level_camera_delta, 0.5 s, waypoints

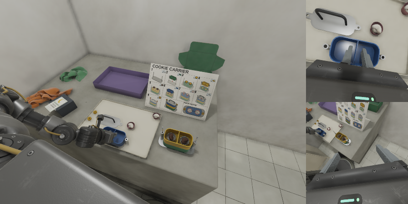R 446 284 132, -31 71 64, 90 0 43, 110. L -230 659 377, 20 82 54, 94 0 -34, 27. Base. Camera 710, 0 73 69, 100 0 0

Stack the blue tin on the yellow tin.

R500500499500499501500 L499521500
